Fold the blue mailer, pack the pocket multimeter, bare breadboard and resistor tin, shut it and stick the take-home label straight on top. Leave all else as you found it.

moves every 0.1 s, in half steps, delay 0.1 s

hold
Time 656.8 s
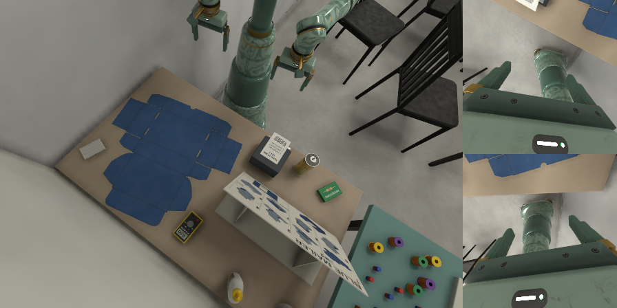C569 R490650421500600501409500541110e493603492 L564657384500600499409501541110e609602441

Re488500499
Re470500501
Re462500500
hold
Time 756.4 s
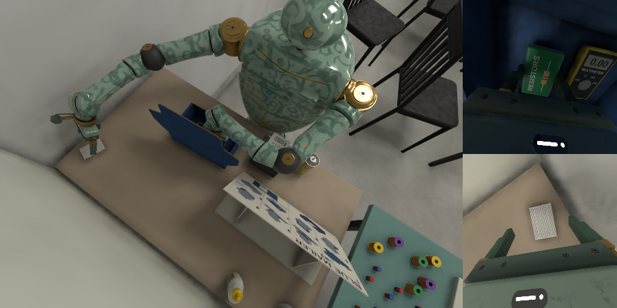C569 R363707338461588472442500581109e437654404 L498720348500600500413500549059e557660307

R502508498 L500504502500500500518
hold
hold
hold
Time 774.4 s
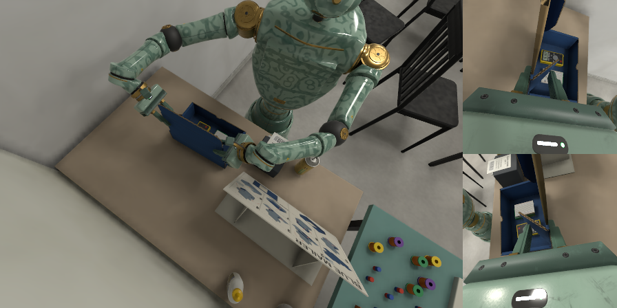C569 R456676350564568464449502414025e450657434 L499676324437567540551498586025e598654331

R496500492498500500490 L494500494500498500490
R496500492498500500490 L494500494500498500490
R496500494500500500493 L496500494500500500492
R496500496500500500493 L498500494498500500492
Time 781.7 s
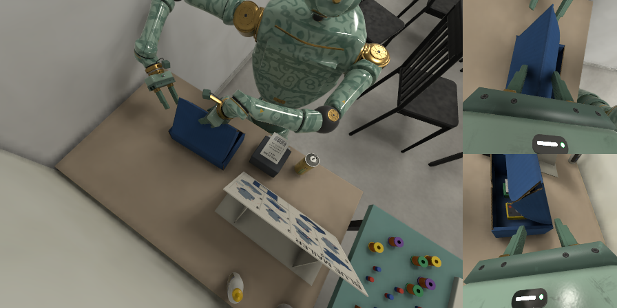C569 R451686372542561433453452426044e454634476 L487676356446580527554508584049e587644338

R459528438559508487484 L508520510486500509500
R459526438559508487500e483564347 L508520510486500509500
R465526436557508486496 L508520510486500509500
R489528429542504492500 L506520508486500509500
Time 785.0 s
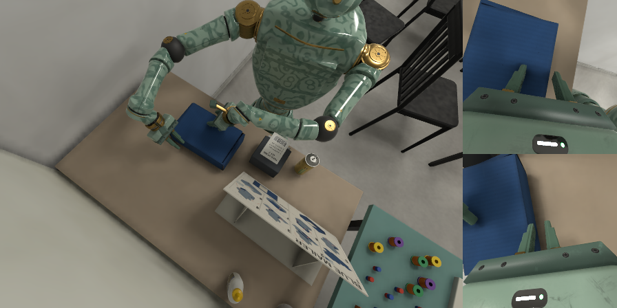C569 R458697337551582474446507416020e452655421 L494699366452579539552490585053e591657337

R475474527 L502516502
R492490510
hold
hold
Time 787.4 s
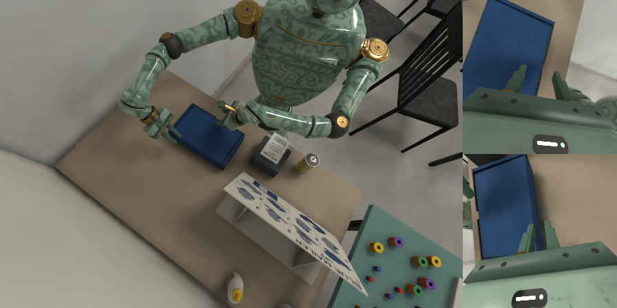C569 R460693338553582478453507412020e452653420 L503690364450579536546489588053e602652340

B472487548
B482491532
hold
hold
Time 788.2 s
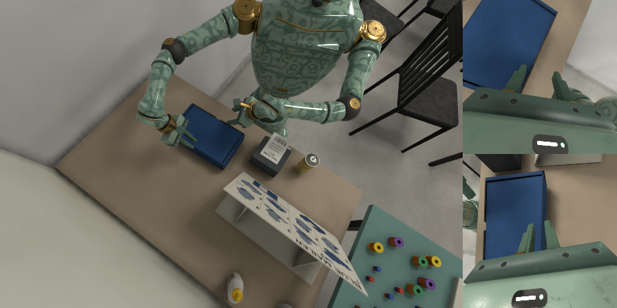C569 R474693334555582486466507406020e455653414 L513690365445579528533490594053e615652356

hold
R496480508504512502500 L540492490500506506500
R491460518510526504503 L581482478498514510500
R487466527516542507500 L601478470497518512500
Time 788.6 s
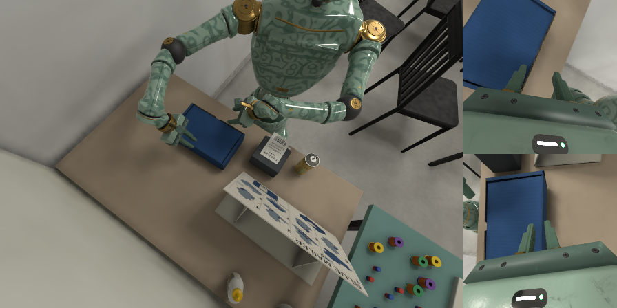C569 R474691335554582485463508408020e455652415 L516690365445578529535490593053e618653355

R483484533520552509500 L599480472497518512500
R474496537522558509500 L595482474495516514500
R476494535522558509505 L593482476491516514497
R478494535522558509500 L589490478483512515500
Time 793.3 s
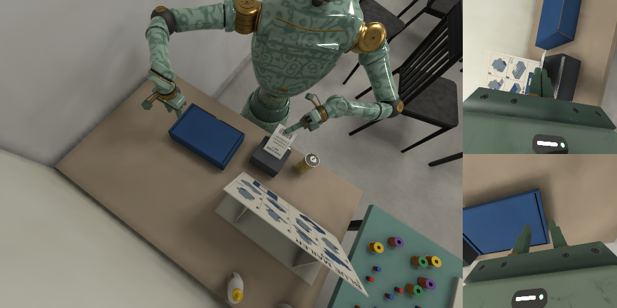C569 R455684364500600500416500554036e447640435 L569686346414533461521593531000e686681377

L486448509
L457456514
L429482517500498500500
L417496518
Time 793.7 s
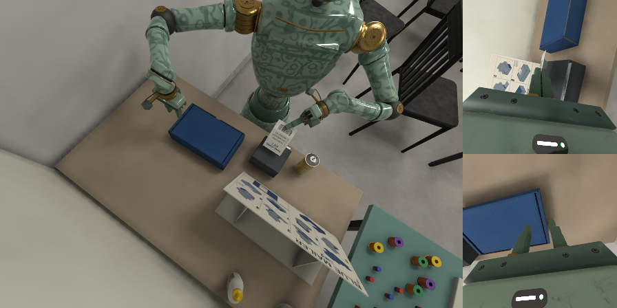C569 R455684364500600500416500554036e447640435 L562678348414533461521593531000e676682371

L415500520
L415500520
L415500520500498500500
L415500518
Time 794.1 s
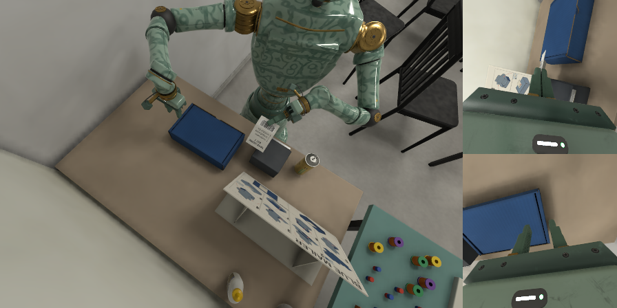C569 R455684364500600500416500554036e447640435 L544679352414533461521593531000e655688368

L415500520500498500500
L417500520
L417498518500498500500
L415500518
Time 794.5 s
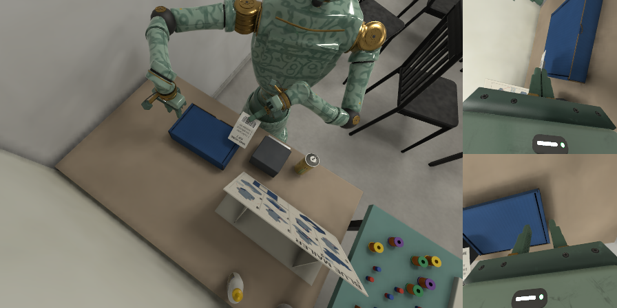C569 R455684364500600500416500554036e447640435 L526679355415533459521593531000e635690369

L415500518
L415500520
L415500520500498500500
L417500518
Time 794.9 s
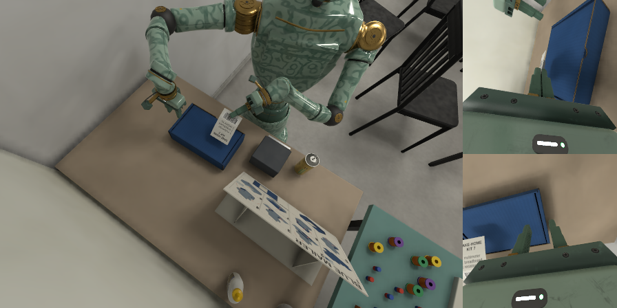C569 R455684364500600500416500554036e447640435 L509679359415533459521593531000e621689371

L419500518
L427506517
L441514513
L466528508
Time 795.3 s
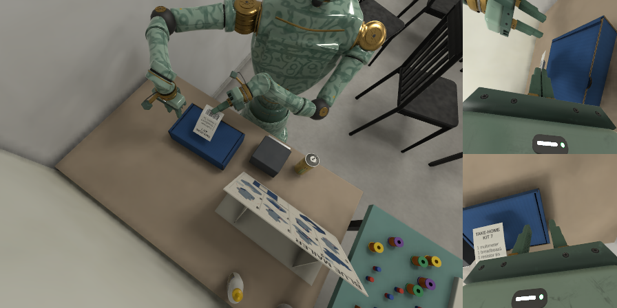C569 R455684364500600500416500554036e447640435 L490680363415533458521593532000e603685377

L488540505
L500546504500498502500
L504546504
L504548506500500500500
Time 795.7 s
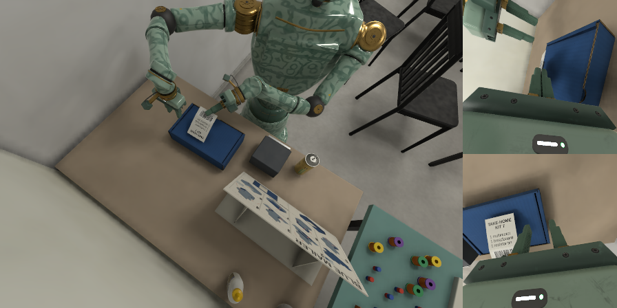C569 R455684364500600500416500554036e447640435 L487687364416533458520593532000e603687380

L506546504
L504536504
L504522502
L502508502
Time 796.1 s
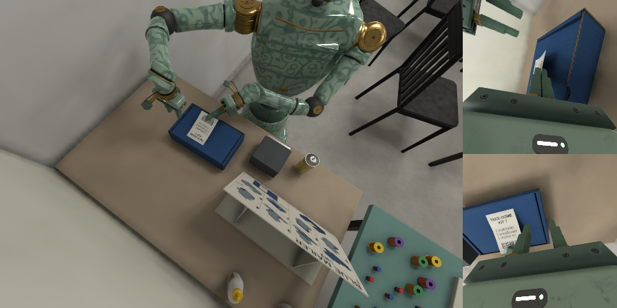C569 R455684364500600500416500554036e447640435 L488697365416533458520593532000e605691382

hold
hold
hold
R537518480
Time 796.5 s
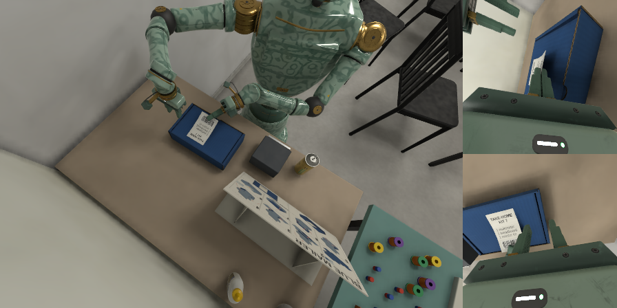C569 R455684364500600500416500554036e447640435 L488698365416533458520593532000e605692382

R572536457
R588542446
R584544448
R570554457e520514445
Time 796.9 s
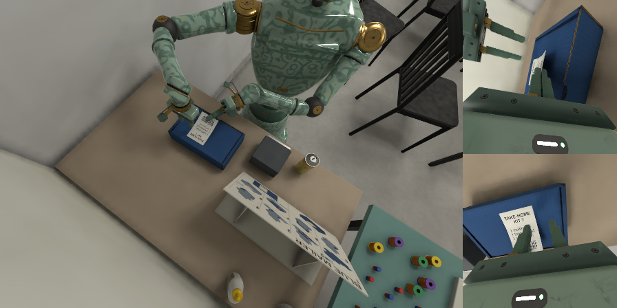C569 R471693354500600501416500554036e450642423 L488697365416533458520593532000e605692382

R551562468498500500500
R529552481
R510538494
R502518502
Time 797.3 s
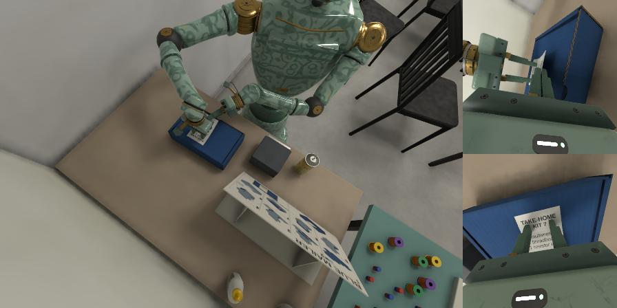C569 R478703349500600500416500554036e453645417 L488698365416533458520593532000e605692382

R500514502500500500500 L500498502500500500514
R500514502
L502496504502500500500
L508496510514500493500
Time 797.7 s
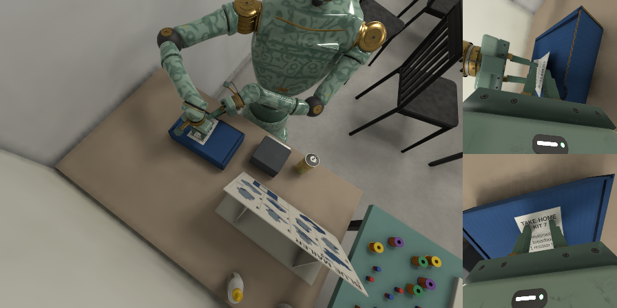C569 R478703349499600499416500554036e453646417 L488697365416533458520593532014e605691382

L513496519525500483500
L515494525531500479500
L519494521533500479500
R502508502 L540482494537500476500e499480478
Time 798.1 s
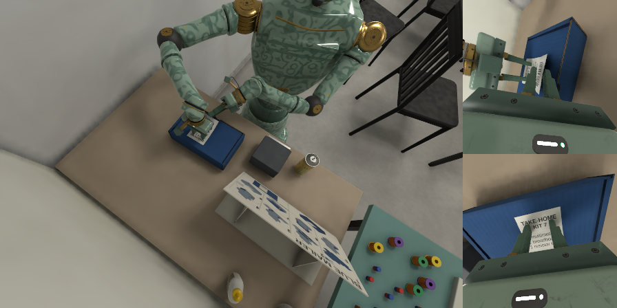C569 R478703349499600499416500554036e453646417 L491696369420549465530583548014e604690382

R502502502 L562470465539500474500e512470460
R502496502 L570470447533502477500
R502490502 L571478439527502483500
R500484502 L571486431521500487500
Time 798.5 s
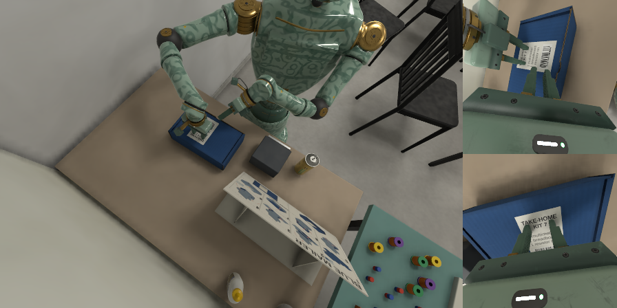C569 R478702349500600500416500554036e453646417 L506691360431570482543560567014e608685374

R500482504 L569490427517500489500
R507488512 L569494427514500491500
R513496523 L569494427514500491500
R519502531 L567494429512500491500
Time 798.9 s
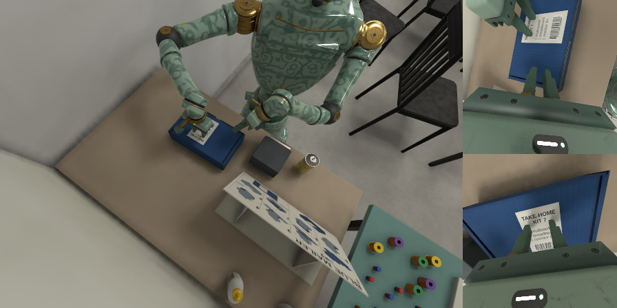C569 R480700352500600500416500554036e452644419 L521689345436576490547549574014e617681366

R521506533 L563494435512500491500
R513516523 L540496458
R506524508 L515498485
R502522502
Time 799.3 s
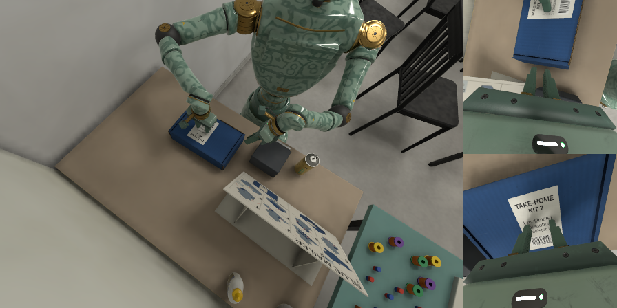C569 R483703356500600500416500554036e451645421 L529688336439579495549543576014e622677362

R500514502
hold
R500510502
R502494504
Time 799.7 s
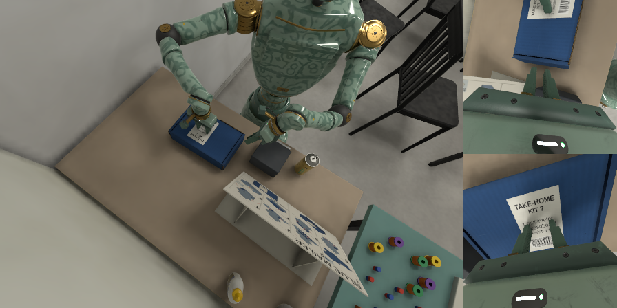C569 R483703356499600499416500554036e451646421 L529688336439579495549543576014e622677362

R506476510
R519476531
R532494547
R522516537
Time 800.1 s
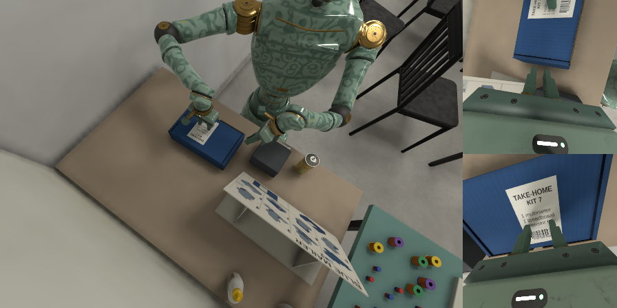C569 R486700362499600499416500554036e450644424 L529688336439579495549543576014e622677362

R507526514
R500522500
R502514500
hold
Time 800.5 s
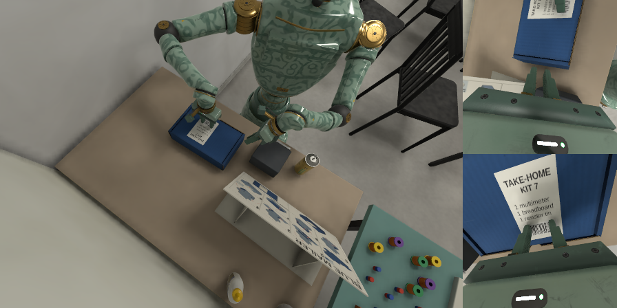C569 R487703363499600499416500554036e449645425 L529688336439579494549543576014e622677362

hold
hold
hold
R498474502502500498503 L500500498502500500540
R492438506502500498511 L500500498502500500540
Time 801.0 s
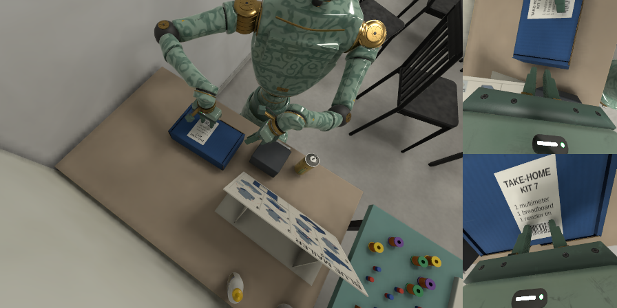C569 R487702363499600500416500554039e449645425 L529688336439579495549542576032e622677362

R471426515 L500498500500500500538
R451438528500500500511
R432452537 L500498504
R422460541502500500512
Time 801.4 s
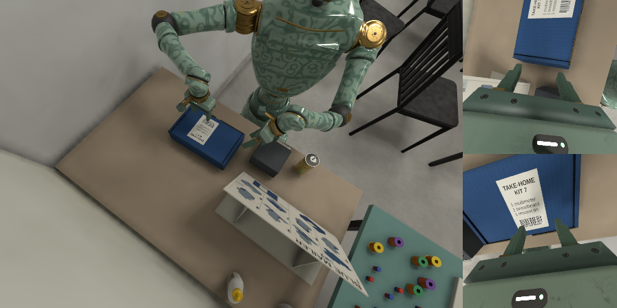C569 R477688368500600499416500554058e447640434 L529688336439579495549542576070e622677362

R420462543
R426464539
R453478524
R484494509
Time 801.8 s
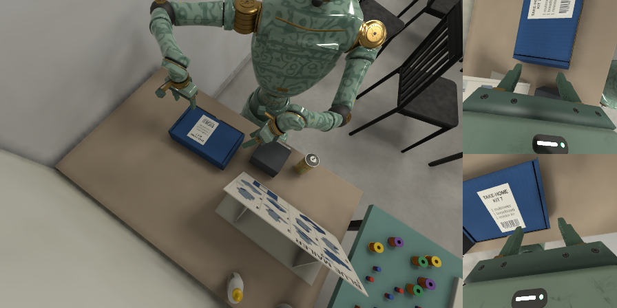C569 R463682375500600500416500554070e445638444 L529688336439579495549542576070e622677362

hold
R502500500
hold
hold
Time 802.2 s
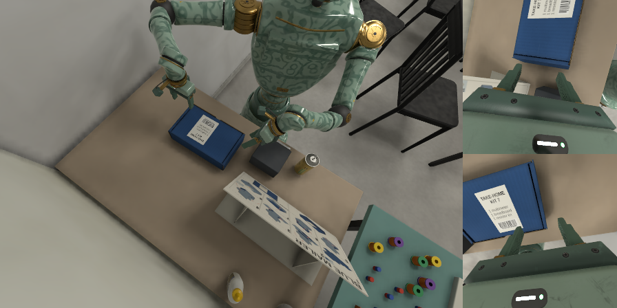C569 R463682376500600500416500554070e445638445 L529688336439579495549542576070e622677362

hold
hold
L500500502
hold
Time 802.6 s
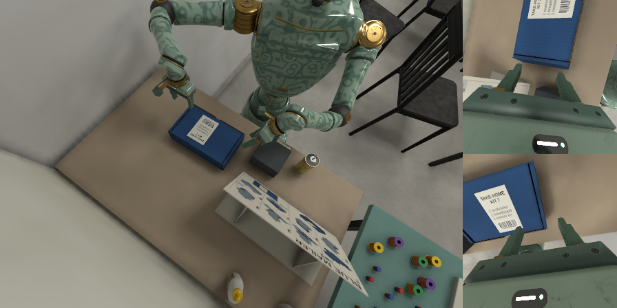C569 R463682376500600500416500554070e445638445 L529688336439579495549542576070e622677362

hold
hold
hold
hold
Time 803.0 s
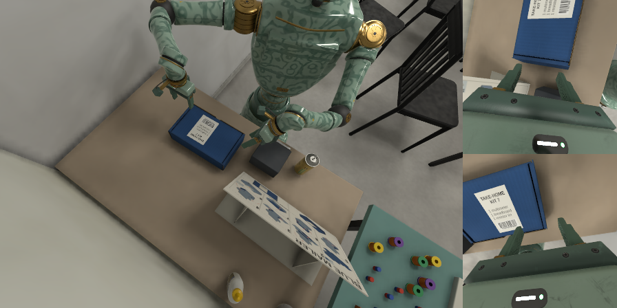C569 R463682376500600500416500554070e445638445 L529688336439579495549542576070e622677362

done
